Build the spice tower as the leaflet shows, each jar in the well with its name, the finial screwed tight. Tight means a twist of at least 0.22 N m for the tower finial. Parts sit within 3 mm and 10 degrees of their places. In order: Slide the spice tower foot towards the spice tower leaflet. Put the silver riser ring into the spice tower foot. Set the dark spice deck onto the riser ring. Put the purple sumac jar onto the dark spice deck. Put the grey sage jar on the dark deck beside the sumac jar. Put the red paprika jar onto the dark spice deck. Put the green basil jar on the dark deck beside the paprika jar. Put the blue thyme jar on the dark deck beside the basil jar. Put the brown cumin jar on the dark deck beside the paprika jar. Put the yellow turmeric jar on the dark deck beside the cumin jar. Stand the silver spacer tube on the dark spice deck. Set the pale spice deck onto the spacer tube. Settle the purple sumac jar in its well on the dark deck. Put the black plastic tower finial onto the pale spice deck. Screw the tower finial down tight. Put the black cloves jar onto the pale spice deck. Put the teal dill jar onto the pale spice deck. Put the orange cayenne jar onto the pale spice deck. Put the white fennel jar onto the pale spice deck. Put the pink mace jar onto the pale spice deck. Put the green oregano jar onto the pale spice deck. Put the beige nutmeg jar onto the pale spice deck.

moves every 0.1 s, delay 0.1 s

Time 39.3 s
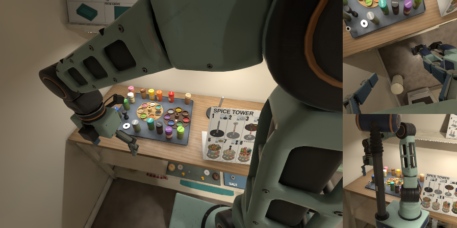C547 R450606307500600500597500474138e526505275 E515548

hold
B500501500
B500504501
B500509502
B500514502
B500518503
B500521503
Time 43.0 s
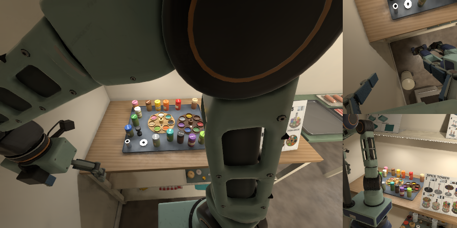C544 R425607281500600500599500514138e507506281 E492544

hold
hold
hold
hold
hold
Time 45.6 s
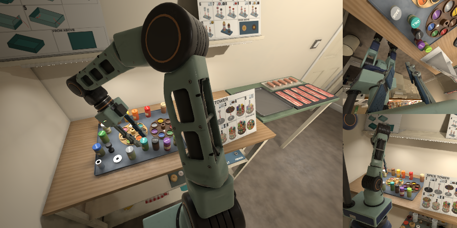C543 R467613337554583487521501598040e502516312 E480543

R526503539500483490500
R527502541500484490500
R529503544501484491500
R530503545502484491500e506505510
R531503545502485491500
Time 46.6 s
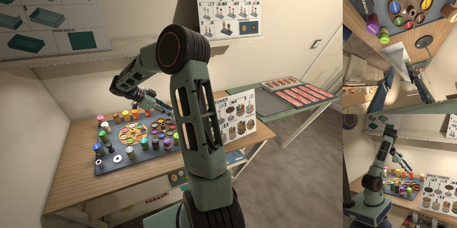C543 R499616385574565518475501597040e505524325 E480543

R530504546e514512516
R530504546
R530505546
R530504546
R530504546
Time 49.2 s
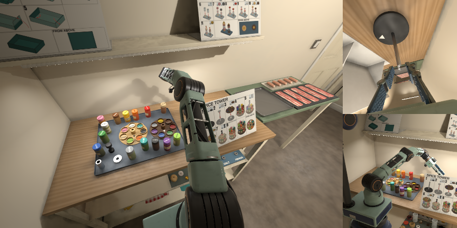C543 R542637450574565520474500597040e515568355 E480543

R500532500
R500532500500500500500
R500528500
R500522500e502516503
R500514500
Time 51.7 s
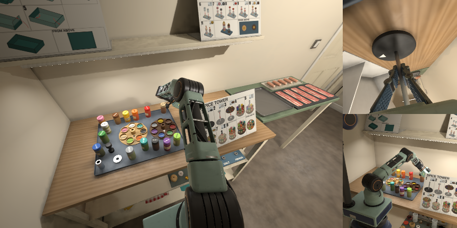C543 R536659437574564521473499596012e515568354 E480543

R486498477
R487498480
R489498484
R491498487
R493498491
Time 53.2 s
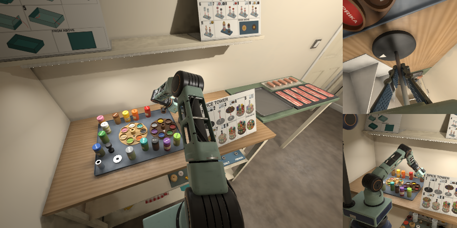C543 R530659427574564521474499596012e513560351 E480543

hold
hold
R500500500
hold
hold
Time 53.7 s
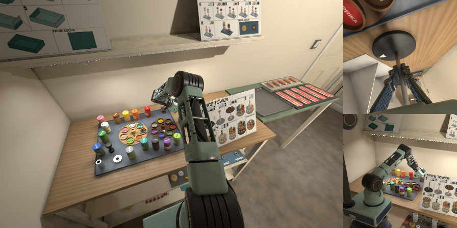C543 R530659427574564521473499596012e513560352 E480543

hold
R500500500500500500540
R500500500500500500540
R500500500500500500540
R500500500500500500540
hold
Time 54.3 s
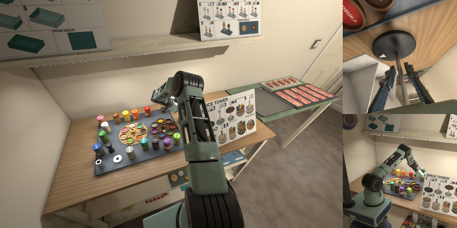C543 R530659427574564521473499596039e513560352 E480543

hold
hold
hold
R500497499
R498488498499501500500
R496477497
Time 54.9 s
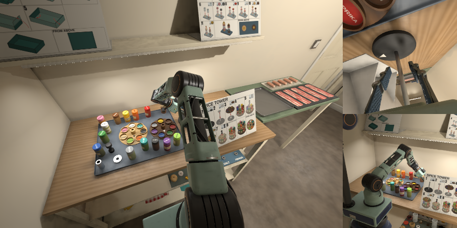C543 R530658427574564521473499596060e513560352 E480543

R497467498500499501500
R498462498500497502500
R494466495499496502500
R486475490499496502500
R475484482499495502500e500479487
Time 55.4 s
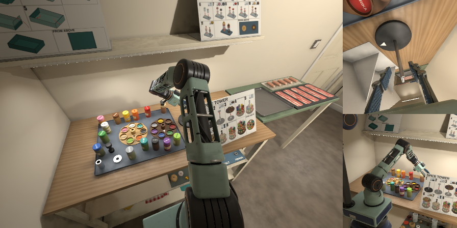C543 R528642425572566523470500595060e515547346 E480543

R465490475498493503500
R461494470498492504500
R458497469498491504500
R458499469497491504500
R457501469497490505500e495487487
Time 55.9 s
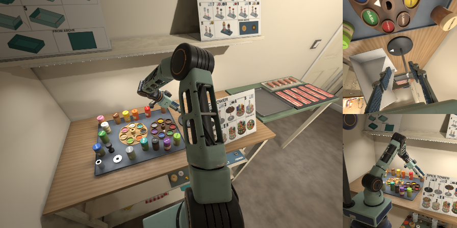C543 R509636411564571531456500590060e512535337 E480543

R458502469497490505500
R460502470496490505500
R457503469496489505500
R458503469496489504500
R458503469496489504500e494494493
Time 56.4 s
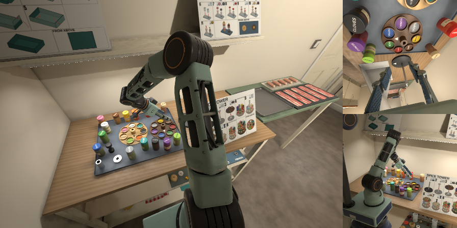C543 R486637394550578539439500579060e508528330 E480543

R459503470495489505500
R458504470495489505500
R458504469495490504500
R458504469496490503500
R458505469496490503500e488503499
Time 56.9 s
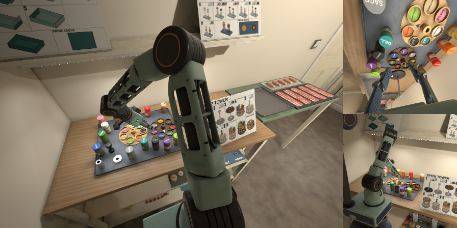C543 R463639377535584541424500565060e503526326 E480543

R458505469495490503500e488505501
R459505470495491503500e485506501
R458505469496491503500e482507500
R459506469497492502500e480508500
R462506471497493502500e479510500
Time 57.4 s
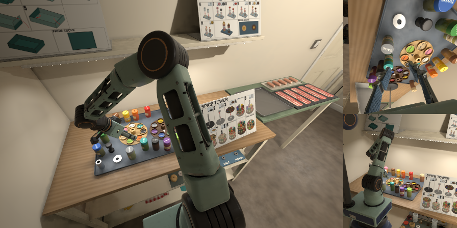C543 R439641360523589540413500550060e494528326 E480543

R465506474497494502500e480510500
R472507479
R479508484
R489508492
R497507498
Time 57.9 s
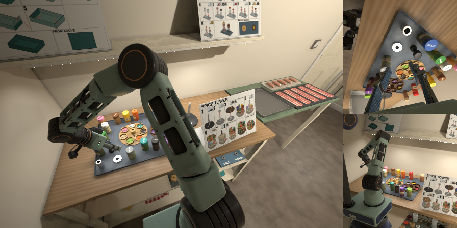C543 R422645347518590539409500542060e483534325 E480543

R500505500
hold
hold
R500500500
hold
hold
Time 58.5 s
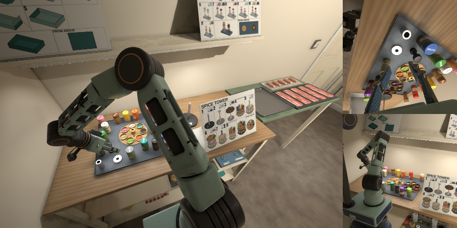C543 R421648346518591538409500542060e481535325 E480543

R500508499
R500517498
R500525499
R500530500
R500532500e490519509
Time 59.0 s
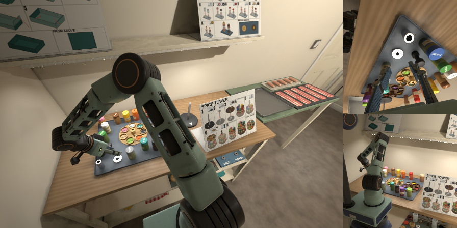C543 R421654346518590538409500543060e479539327 E480543

R500530500
R500525499
R500520499
R500514500
R500509501
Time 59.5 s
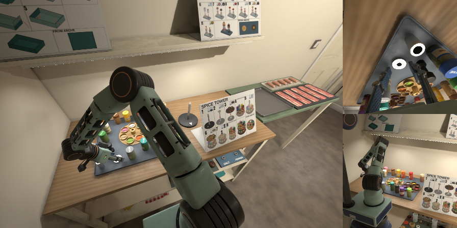C543 R421670346518590539409500542060e473548330 E480543

hold
hold
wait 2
R500500500500500500478
hold
hold
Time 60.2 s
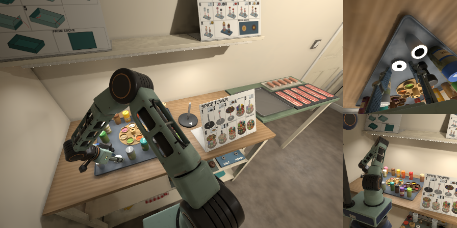C543 R421671346518591539409500542060e473549330 E480543

hold
hold
hold
R500498500
R500490500
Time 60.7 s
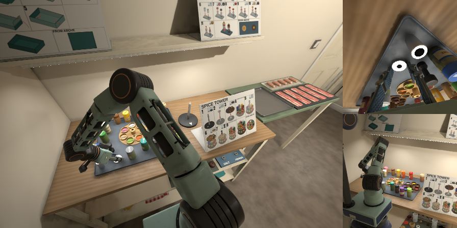C543 R421671346518591539409500542046e473549330 E480543

R500479500
R501466500
R502457502e519476495
R508455507500502500500
R517461513
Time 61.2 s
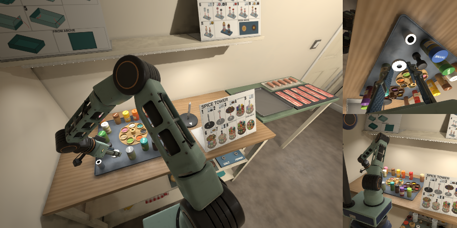C543 R422655346517591539409499543046e478540328 E480543

R525467519499502499500
R532471524500503499500
R537476528500503500500
R540480529500503500500e536484496
R540483529500503499500e533488497
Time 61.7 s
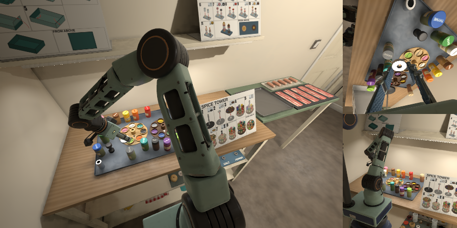C543 R439639359519591537411499547046e496527324 E480543

R541486531500504499500
R541488531500504499500
R542490531500503499500
R543491531501503500500
R542492531501504500500e525495496
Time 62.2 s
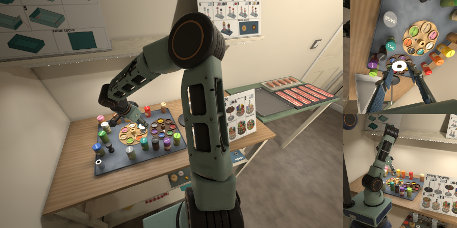C543 R461631376522591536415500552046e512520322 E480543

R542492531500504500500
R542493532500503499500
R543493532501503499500
R542494531501503500500
R542494532501503500500e521503503
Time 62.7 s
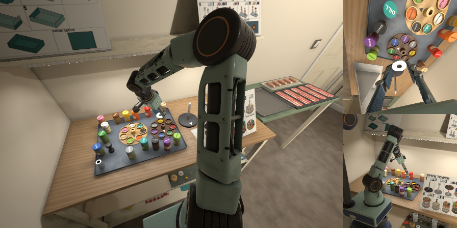C543 R485627393524591535418500557046e524519320 E480543

R542495531500503500500
R543495532500503499500
R543495532501503499500
R542495532501503500500
R542496531501502500500
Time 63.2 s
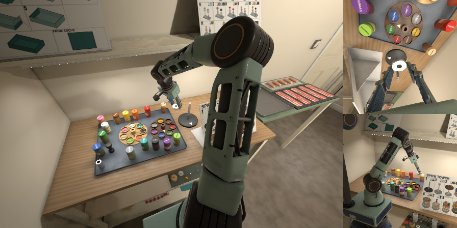C543 R509625411527591533421500562046e535522323 E480543

R540497529501502500500e518512509
R537498527
R531500523
R523502518
R513505510
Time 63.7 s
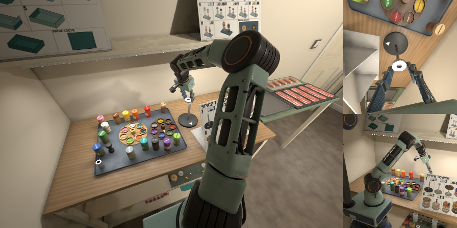C543 R528624425527591533423500564046e543528327 E480543

R505506503
R501504500
R499502500
hold
hold
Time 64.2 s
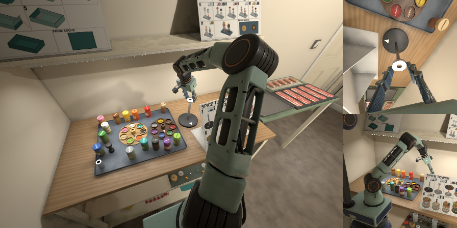C543 R531626427527590533423500564046e545530329 E480543

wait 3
R500505499
R500510499500500501500
R500511500
R501510500
R500509500501500500500
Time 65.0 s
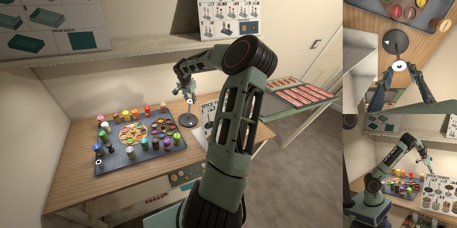C543 R531629427526591533423499564046e545531330 E480543

R500507500
R500506500
R500506500
hold
hold
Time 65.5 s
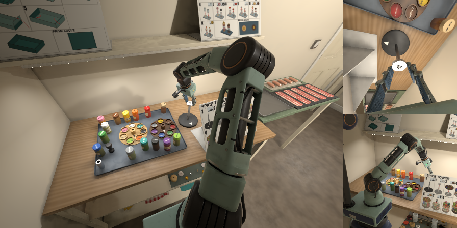C543 R531634427526590534423499564046e545532331 E480543

hold
R500508500
R500516500
R500524500
R499528500e502513511
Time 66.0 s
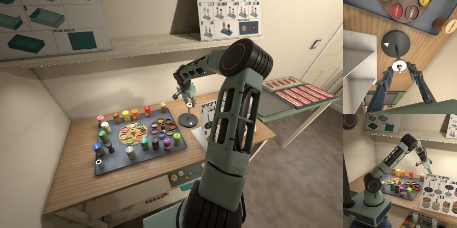C543 R531637427526590534423499564046e545534332 E480543

R500531500
R500531500
R499531499
R499531499
R500530500
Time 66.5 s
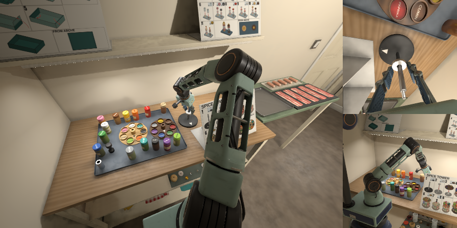C543 R531654427527590534423499564046e545541339 E480543

R500527500
R500520499
R499514499
R499510500
R499508500
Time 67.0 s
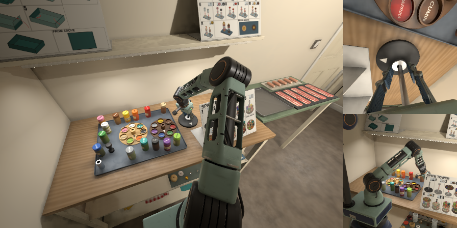C543 R531667427527590534423499564046e543547343 E480543

hold
hold
R500500500500500500500
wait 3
R500500500500500500514
hold
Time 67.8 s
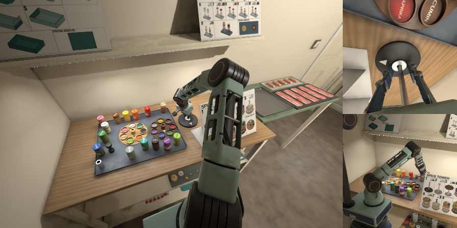C543 R531669427527590534423499564046e542548344 E480543

hold
hold
R500497500
R499489500
R496478498498501502500
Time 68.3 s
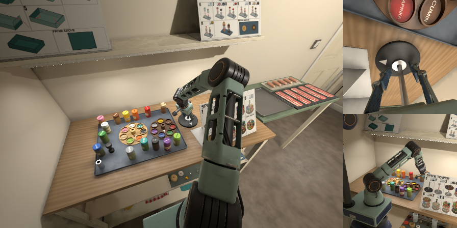C543 R531668427527590534423499564061e542548344 E480543

R491466495495505504500
R486461492492510507500
R475467488488516512500
R466477484485520517500e506510505
R458489481484522520500e508517509
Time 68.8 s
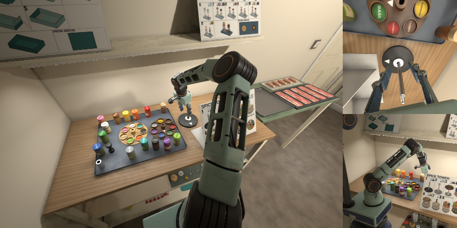C543 R522650422517597517436498577061e544543340 E480543

R454499478485523523500
R453506478487523524500
R454510479489522523500
R456512480492519521500
R462512482495513516500
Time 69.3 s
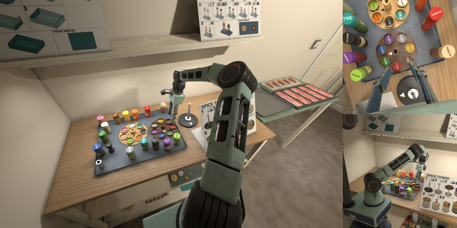C543 R497652411477597494473500596061e550551343 E480543

R471513486498507508500
R480513491
R491511495
R498508498500500501500
R500504500
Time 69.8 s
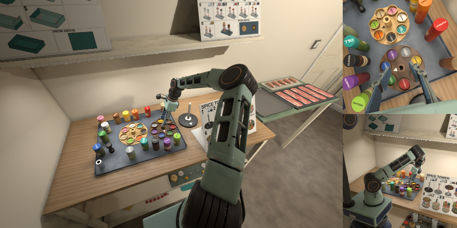C543 R486658405467594494482500598061e552553343 E480543

hold
R500500500
hold
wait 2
R500508500500500500487
R499517500
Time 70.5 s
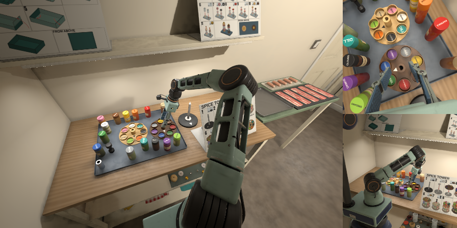C543 R486658405466594494482500598061e552554344 E480543

R499521500
R500519500
R501513500
R500508500
R500504500
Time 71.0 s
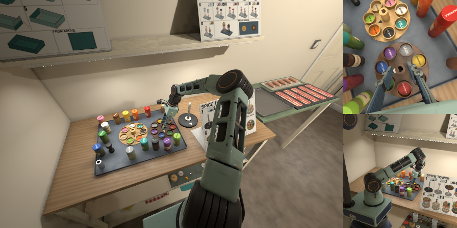C543 R486667406466594494482500598048e552559346 E480543

hold
hold
hold
R500500500500500500474
hold
hold
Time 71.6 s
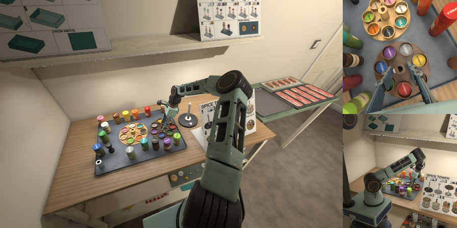C543 R486669406466594494482500598044e552559346 E480543

hold
hold
hold
R500495500
R500486500e503495496
R501472501
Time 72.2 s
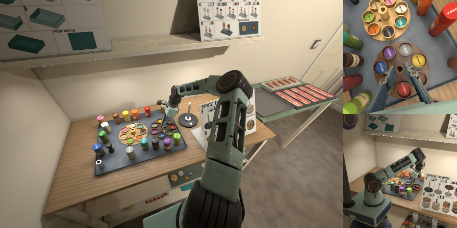C543 R486668405466594494482500598031e552559346 E480543

R504460501
R506453503
R508451505499499500500
R513453506
R517455509
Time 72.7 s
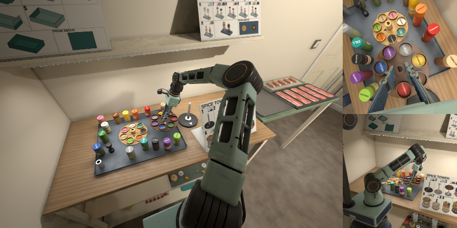C543 R488646407467594494482500598031e553549340 E480543

R523458511500499500500
R529463514
R533470516
R537477518500499501500e508509503
R540483519500499500500e507514506
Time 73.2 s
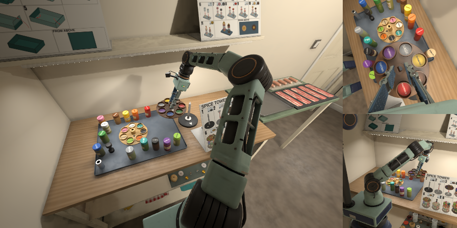C543 R502625413467594493481500598031e555544337 E480543

R543487520
R542491520500499500500
R539495519
R533502516
R523509511
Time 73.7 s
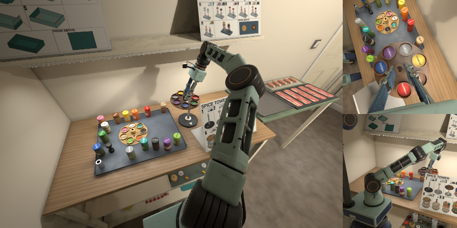C543 R525618424466594492479501598031e556554342 E480543

R514511507
R506509503
R501506501
hold
R500501500
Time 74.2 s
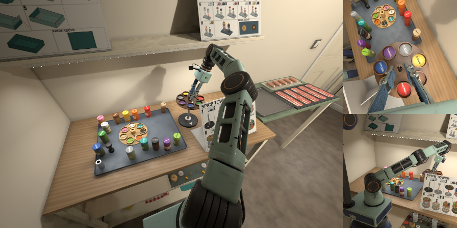C543 R532622427466594492479500598031e556560345 E480543

hold
hold
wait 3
R499504500
R499509499
R500511499
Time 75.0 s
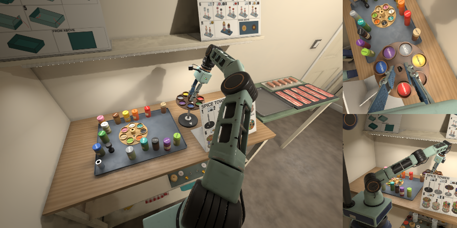C543 R532623427466594492479500598031e556560345 E480543

R500509500
R500508500
R500507500
R501506500
R501505500
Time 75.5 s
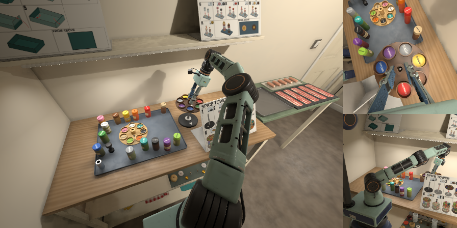C543 R532629427466594492479500598031e557561345 E480543

R500503500
hold
hold
R499508500
R499519500
